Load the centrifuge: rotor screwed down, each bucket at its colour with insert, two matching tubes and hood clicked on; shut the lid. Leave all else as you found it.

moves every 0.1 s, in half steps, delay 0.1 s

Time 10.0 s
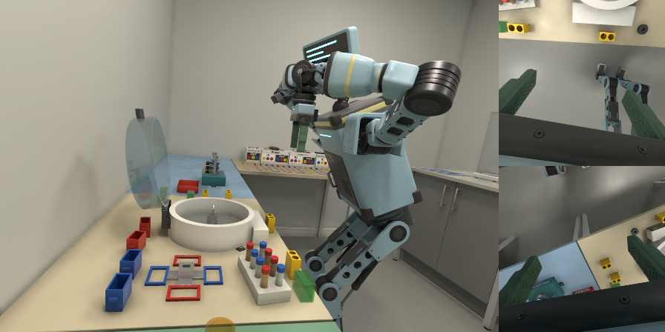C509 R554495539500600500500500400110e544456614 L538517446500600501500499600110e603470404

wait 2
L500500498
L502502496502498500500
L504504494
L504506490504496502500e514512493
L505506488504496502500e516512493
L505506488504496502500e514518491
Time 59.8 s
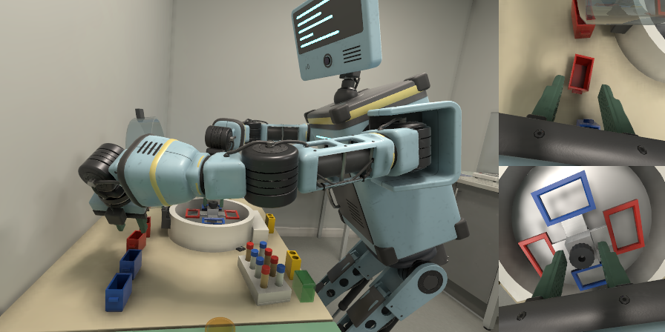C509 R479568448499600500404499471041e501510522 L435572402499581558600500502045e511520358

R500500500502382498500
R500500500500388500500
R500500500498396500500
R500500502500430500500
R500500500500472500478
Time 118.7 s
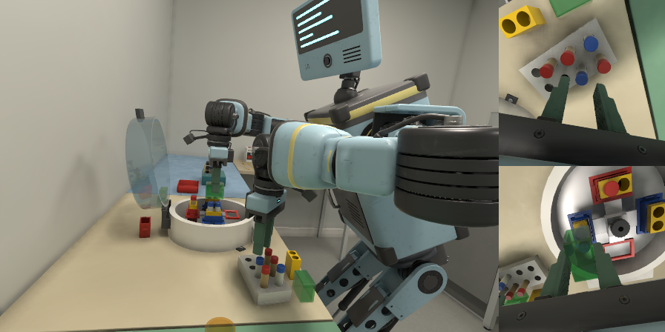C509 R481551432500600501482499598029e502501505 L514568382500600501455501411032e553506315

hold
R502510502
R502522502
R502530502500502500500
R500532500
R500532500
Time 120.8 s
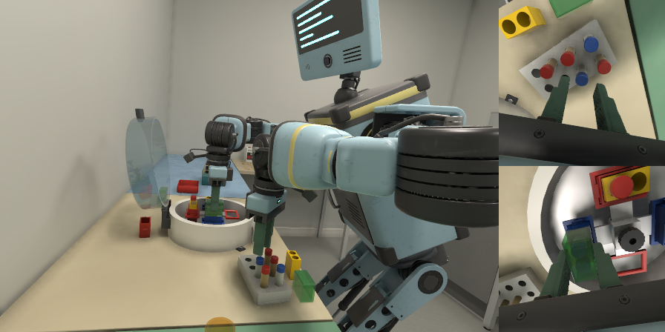C509 R481565432500600501483499598029e502509506 L514568382500600501455501411032e553507315

R500486500
hold
hold
hold
hold
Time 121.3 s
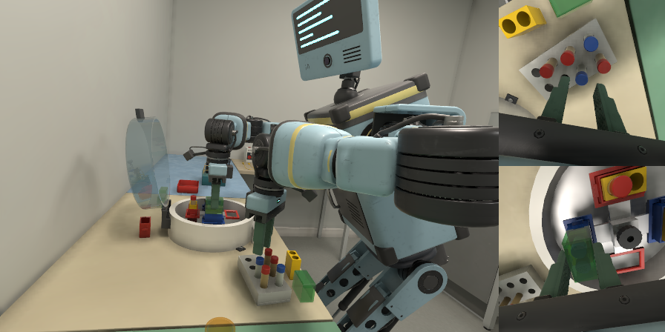C509 R481563432500600501483499598029e502508506 L514568382500600501455501411032e553506315

hold
hold
hold
hold
hold
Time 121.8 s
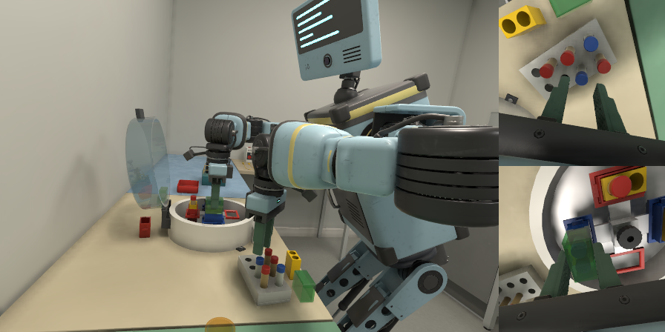C509 R481563432500600501483499598029e502508506 L514568382500600501455501411032e553506315

hold
hold
hold
hold
hold
hold
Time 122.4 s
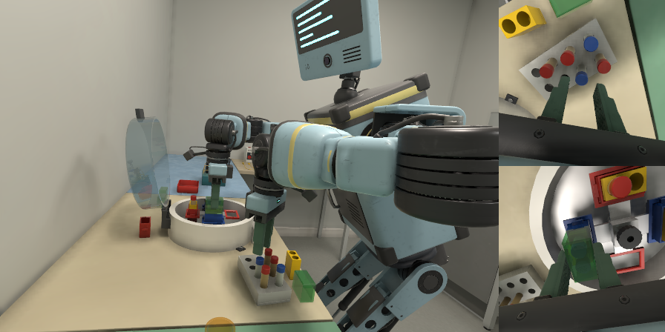C509 R481563432500600501483499598029e502508506 L514568382500600501455501411032e553506315

hold
L500514500
R500500500 L500528498
R500504500 L502538498
R500508500 L500540500
R500508500 L500530500
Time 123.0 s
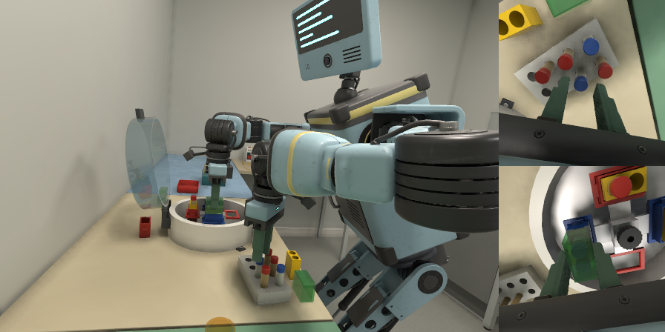C509 R481563432500600501483499598029e502508506 L515574382500600501455501411032e553509315

R500506500500500500512 L500516500502502500482
hold
L500500500500500500500
hold
R500498500
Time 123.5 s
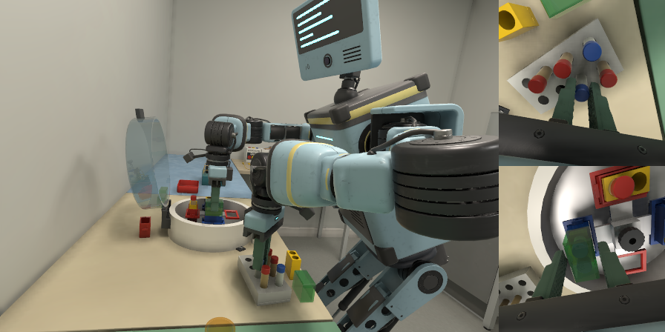C509 R481564432500600501483499598041e502509506 L515577382500600501454501411017e553510315

R500482500
R500462500 L500496500
R500438500 L500482500
R498426506500500500525 L500466500e502482498
R489446527 L502442502e502474498
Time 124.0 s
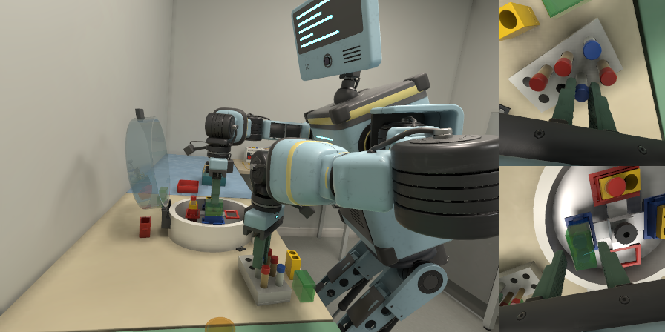C509 R481557432500600501483499598041e502505506 L514575382500600501454501411017e553509315

R478478553498500504500 L498426506e498474500
R464500584498500506500 L489434523e476478509
R453510606498498508500 L480454547500502500500
R448516621498500510500 L467466576500504498500
R446512623499500512500 L456466596500506500500
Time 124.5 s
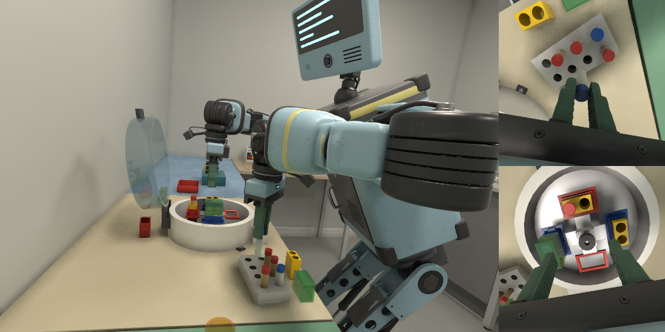C509 R474551449496600500482500598066e501502522 L513560387500600501454501411017e548503317

R448516623498500510500 L453468606500506500500e392480585
R448516623498500510500 L453468610500504500500e402476589
R448514623498500510500 L453466608500504500500e412474598
R447514619498500510500 L453466608500506502500
R447516607498500510500 L453468608500506502500
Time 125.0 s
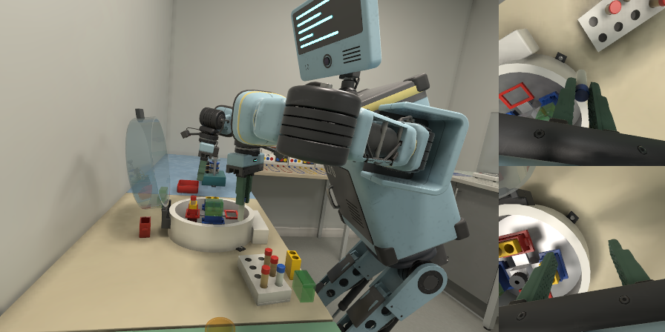C509 R458555485485599497482500598066e509504553 L499550417501600500449501414017e517497345

R442520585498500508500 L453468608502506500500
R422528546498500506500 L453466608502504500500e455478606
R404540508 L455468604500504500500e465474606
R403544486 L456470596500506502500
R409542482 L460472588
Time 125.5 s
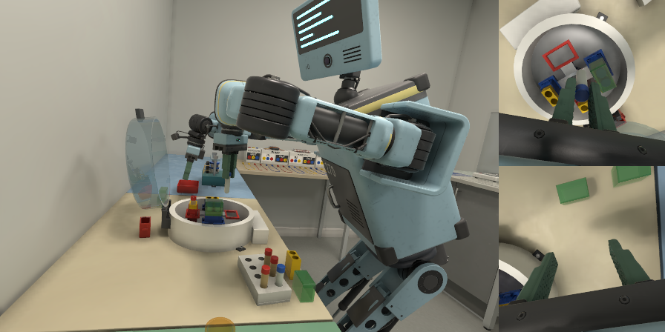C509 R440561500480598496482501598066e509508553 L488542444501600500446501416017e507492369

R429538483 L466480580502504502500
R455536488 L471494569500504500500
R478526493 L478520549
L487554527e497520524
L494566508
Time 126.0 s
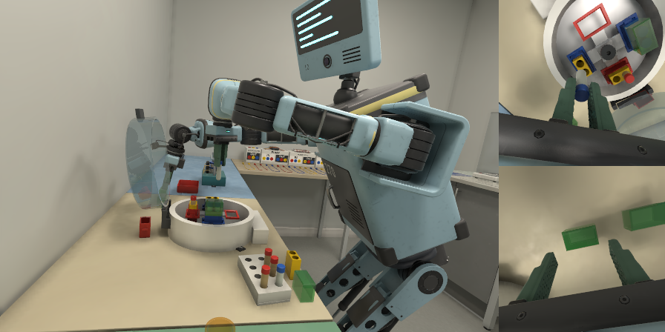C509 R424572497480598496482500598066e503513535 L479541465501600500443501418017e503493392

L498554500
L500534498
hold
hold
hold
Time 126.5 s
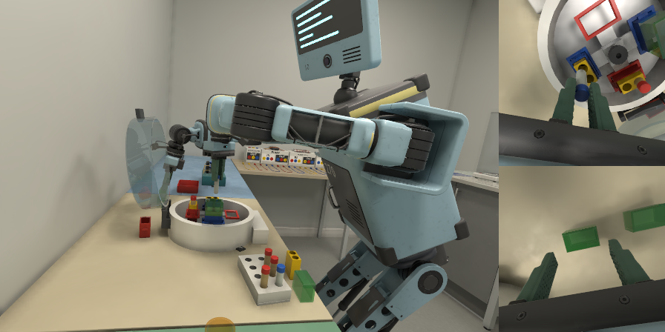C509 R424571497480598496482500598066e503513535 L479551465501600500443501418017e503497391

L502504496504502500500
L502508492506502500500
L502512492
L500512498
L500518500
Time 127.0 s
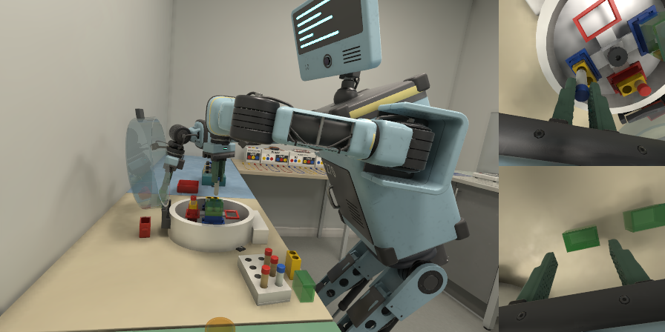C509 R424571496480598496482500598066e503513535 L479553464501600503442503419017e503499389

L500526500
L500536500
L500542500
L500536500
L500526500
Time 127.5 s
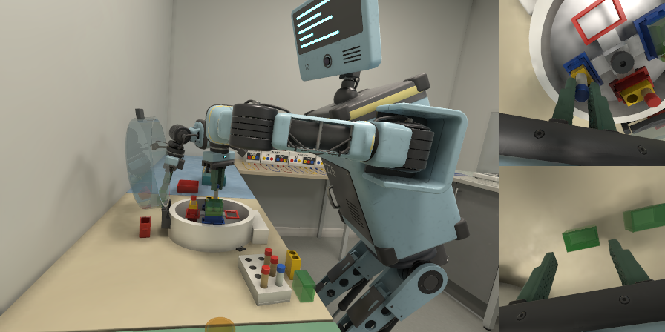C509 R424571496480598496482500598066e503513535 L479561464501600503442503419017e503504389

L500516500
L500510500
hold
L500502500
hold
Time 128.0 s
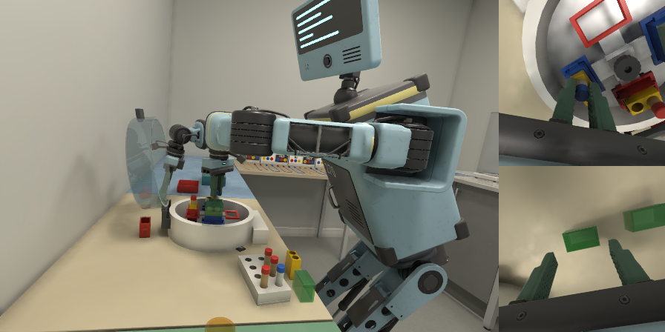C509 R424571496480598496482500598066e503513535 L479565464501600503442503419017e503505389

hold
hold
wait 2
L500500500500500500510
L500500500500500500508
hold
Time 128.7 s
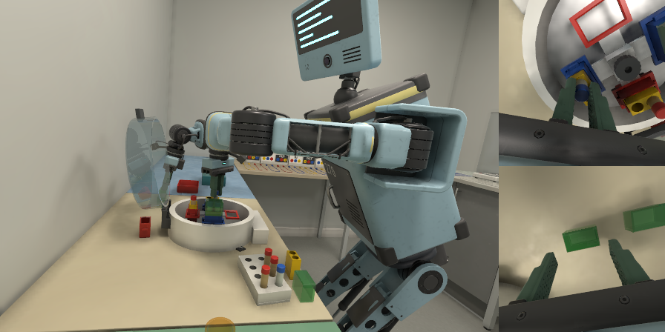C509 R424571496480598496482500598066e503513535 L479565464501600503442503419021e503505389

hold
L500498500
L500484500
L500468500e500476500
L500446500
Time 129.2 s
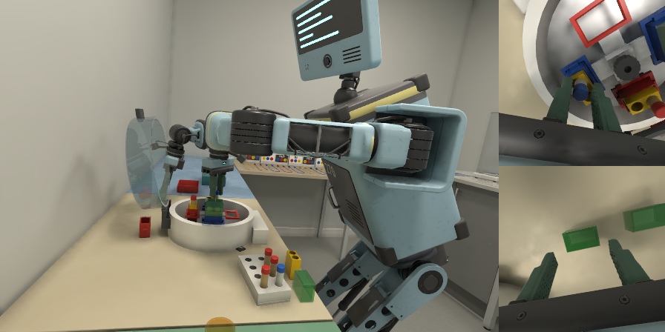C509 R424571496480598496482500598066e503513535 L479562464501600503442503419025e503503389

L502434496500498500507
L509452480500494500500
L518482459500488500500
L529504431500480500500
L538514406498472500500e517498401
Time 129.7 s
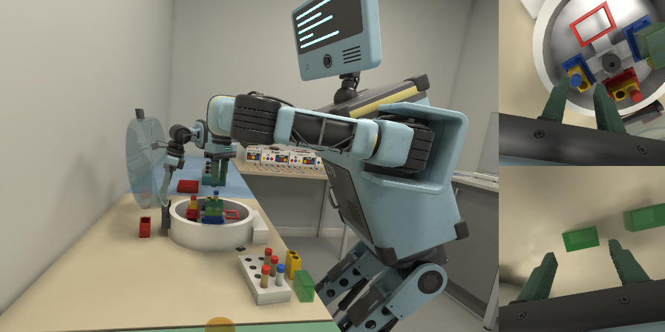C509 R424571497480598496482500598066e503513535 L482552458500600503447503415032e504498379

L545520392498468498500e525500395
L547522390500468498500e535506390
L547524390500468498500e545510388
L547522388498466498500
R500502500 L549522388498466498500
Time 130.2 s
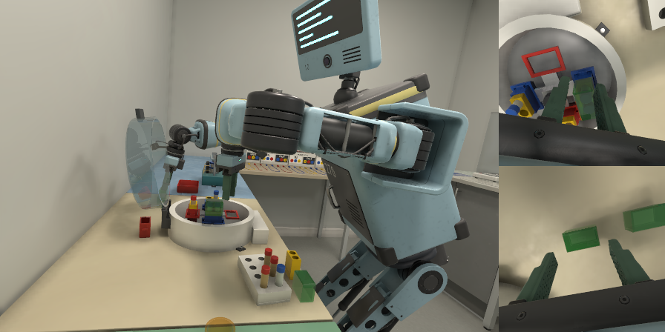C509 R424571496480598496482500598066e503513535 L494557429500600503475503403032e514500349

L549522390498468500500
L547522390498468500500
L547520388498468498500e592506410
L547522388498466498500e602504415
L547520390500468500500
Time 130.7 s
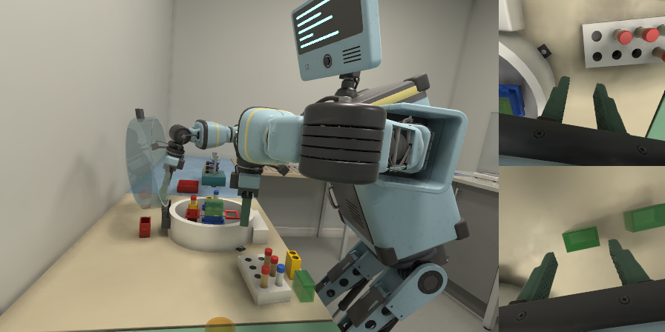C509 R424572496480598496482500598066e503513535 L505562401500600502502502400032e532503328

L545520396500470498500
L540518408498472498500
L529514435498480500500
L518508459498488500500
L509504482
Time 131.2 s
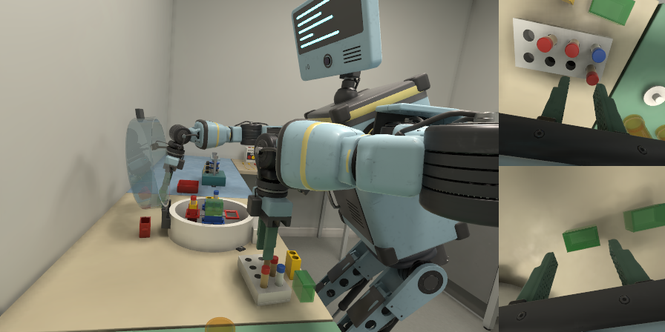C509 R424571496480598496482500598066e503513535 L516567375499600501529502404032e562505312

L502500494
hold
hold
L500514500
L498528500
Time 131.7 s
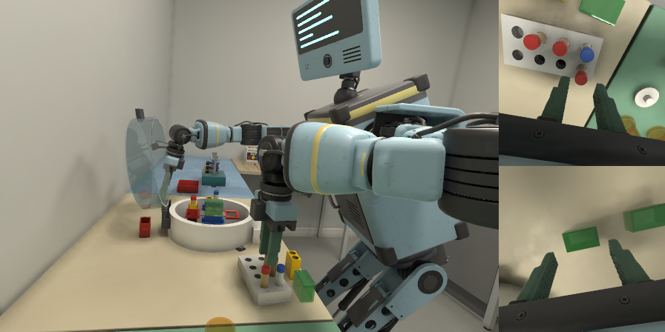C509 R424571497480598496482500598066e503513535 L517569374500600501530501405032e563505312

L498538500
L500540500
L500530502
L500516500500500500482
hold
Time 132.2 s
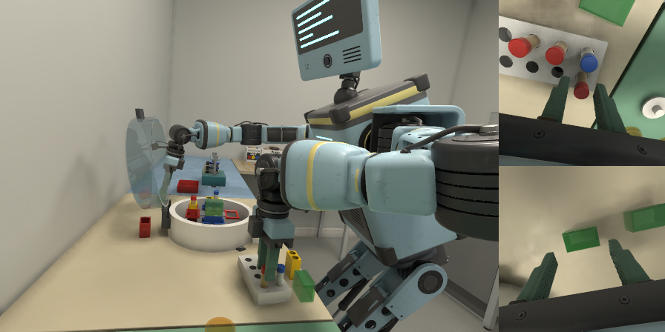C509 R424572496480598496482500598066e503513535 L517577374500600501530501405030e562508312

hold
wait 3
L500494500
L500482500
L500464502
L500440502
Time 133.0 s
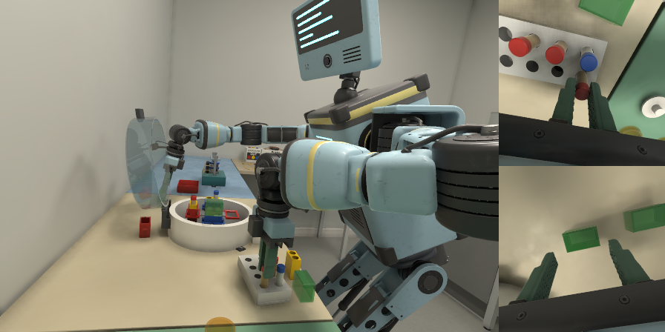C509 R424572496480598496482500598066e503513535 L517575374500600501530501405017e562507312

L496424504500496500500
L485436521500488500500e474478507
L470456541500478500500e441478521
L451468566500466498500e409482534
L436470585500454500500e388482555
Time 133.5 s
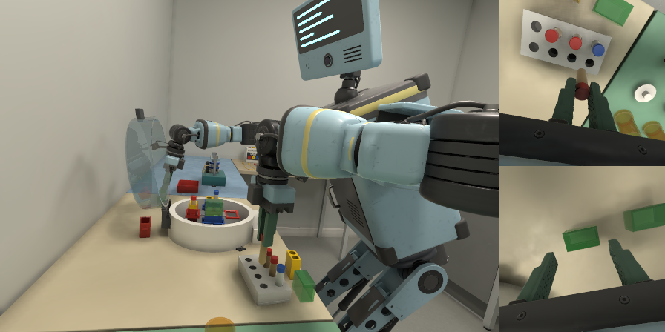C509 R424572496480598496482500598066e503513535 L512559380500600501542501409017e551502316

L430466595500448500500e385478569
L429466599502446500500e394474579
L429468599502446500500
L429466599500446502500
L428468597500446502500
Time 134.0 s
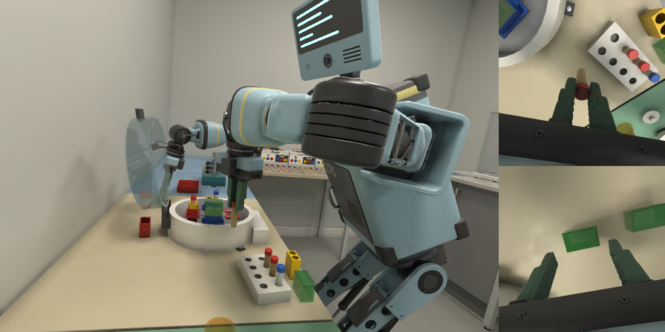C509 R424571496480598496482500598066e503513535 L494550406501600501579500439017e523496338

L428466597500446502500e434472597
L428466597500446500500
L428466597500446500500
L430468597502446500500
L432470593502448502500
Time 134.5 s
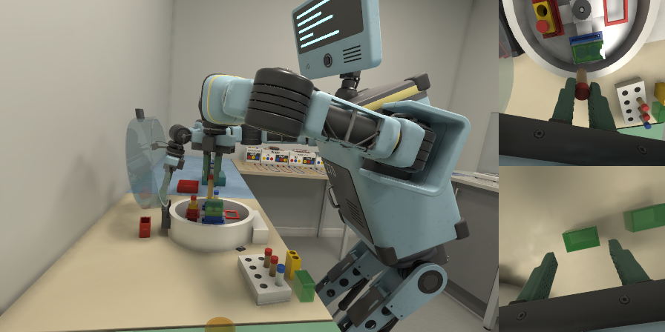C509 R424572497480598496482500598066e503513535 L474541433501600501599499485017e508490366

L444480579500458502500e478484597
L457498558500468502500
L474536533500480502500
L487564513500490502500
L496566502
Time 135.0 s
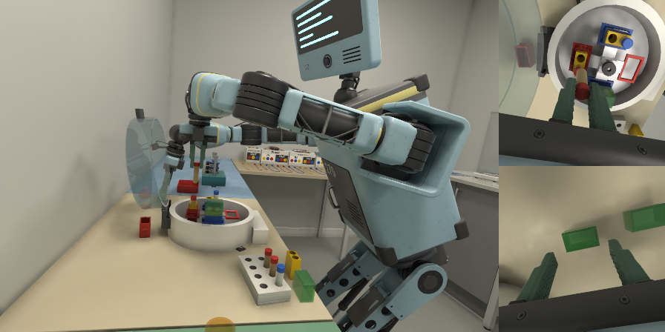C509 R424571497480598496482500598066e503513535 L463541449500600501599500516017e504490383

L498546500
L500522500
R500500500
L500500500
hold
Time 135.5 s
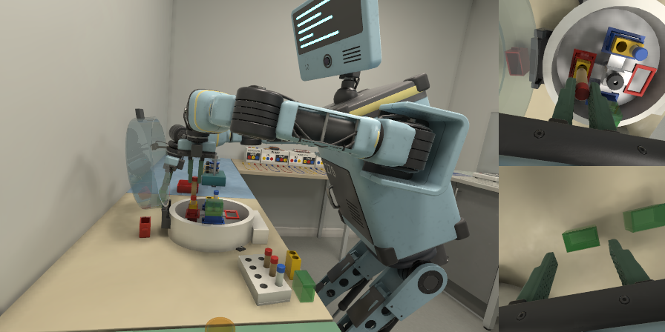C509 R424571496480598496482500598066e503513535 L462551449500600501599500517017e503495383

L500502500
L500510498502502498500
L500522498502502496500e500508498
L500526498
L500528502
L500536502
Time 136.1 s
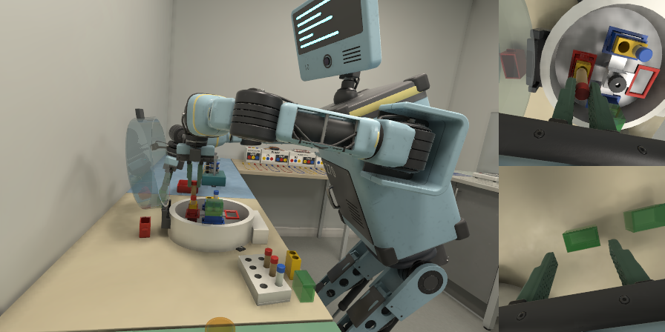C509 R424572496480598496482500598066e503513535 L462555449502600502599498516017e503498383

L500542500
L500536498
L500526500
L500516500
L500510500
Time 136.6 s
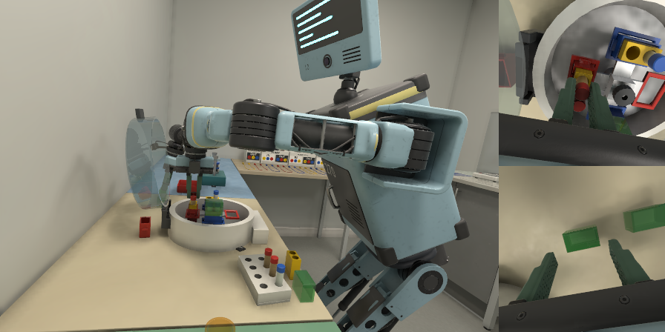C509 R424571496480598496482500598066e503513535 L463564449502600502599498516017e503503383

hold
hold
hold
hold
hold
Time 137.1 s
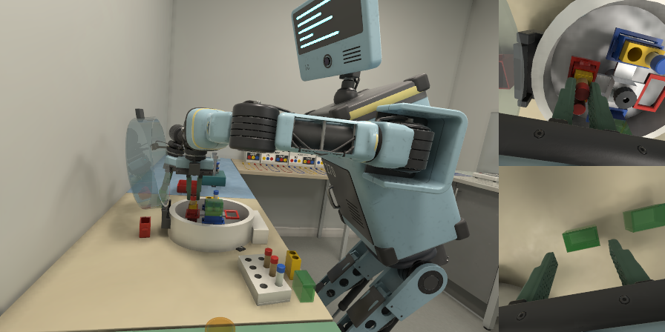C509 R424571496480598496482500598066e503513535 L463565449502600502599498516017e503503383

hold
R496510498
R494524498
R490540496
R488548499502498500500
R490546496
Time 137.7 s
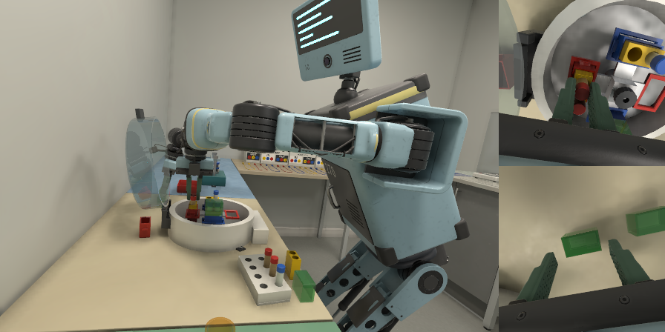C509 R422578496480598496482500598066e503517530 L463565449501600502599498516017e503503383

R492536498
R494524498
R496512500500500502479 L500504500500500500510
R498504500 L500504500500500500508
hold
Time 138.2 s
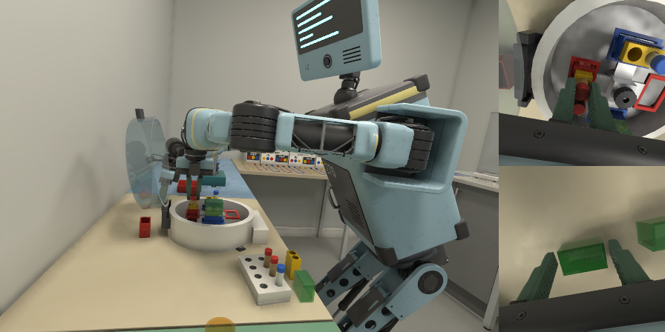C509 R421585496480598497481499598060e503519526 L463565449501600502599498516018e503503383

hold
L500496500
R500500500500500500493 L500482500
R500496500500500500504 L500464500
R502484500 L502444500e502464498
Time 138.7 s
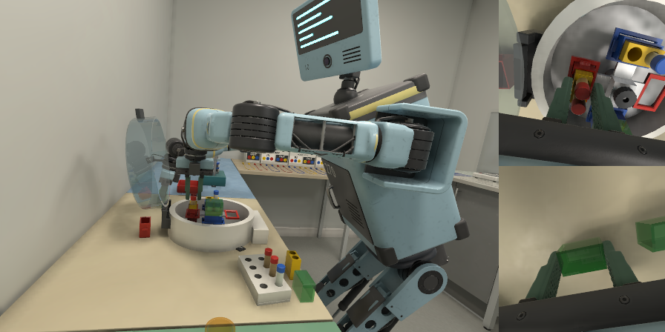C509 R421585496479598497481499598051e503519526 L463564449502600502599498516025e503502383

R506470500 L504432496500498500507
R524458501 L517452479498494500500
R548452504500500498500 L532484462496490498500
R566446507 L547504442494486498500
R578438506e522462587 L563512427494480498500e522492421
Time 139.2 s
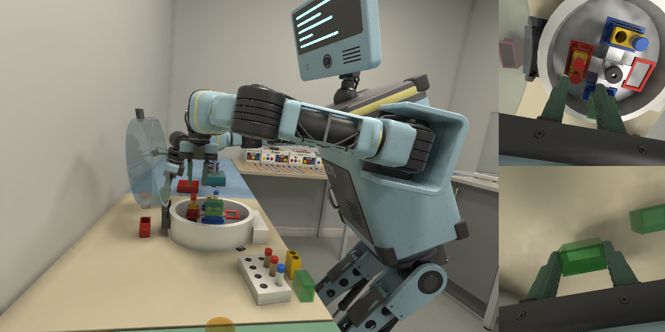C509 R426576496479598497481499598051e504515537 L466552445502600501598498520032e504495377

R586434506 L572516415494476498500
R592430506 L580518406492474496500
R592432502 L584520402490474496500
R588434492 L585520400492474496500e550502408
R572448465500502496500 L585518400492474494500e558500407
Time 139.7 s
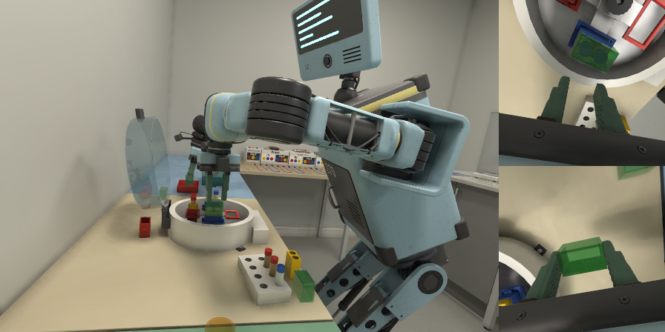C509 R449559498479598497481499598051e511506558 L486556422504600494591499541032e513495353

R547466430 L585520400492472494500e562506415
R525482401 L583520400492472494500e570510417
R513494385 L585520398492474492500e580510418
R506498380 L584518404492474494500
R506502380 L580518410494474494500
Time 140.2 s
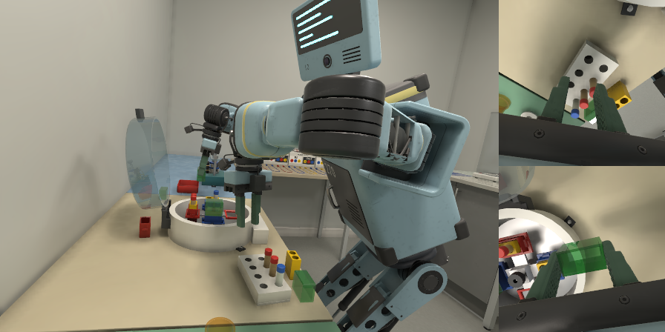C509 R461550475481598497482499598051e505501543 L511562392511599489577499564032e536497325

R507504384 L565516427496480494500
R505500390 L544510450496488496500
R502500412 L525506473496494496500
R501500442 L510502490498496498500
R501500470
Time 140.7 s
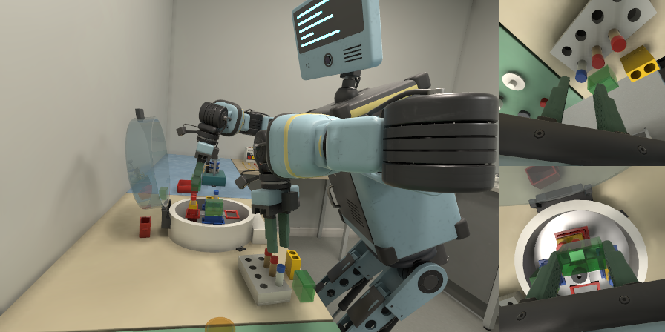C509 R462551447481598497482499598051e501501520 L524565378516598487567499574032e550500317

hold
R500498498
R500500500500500498500
R500500500
hold
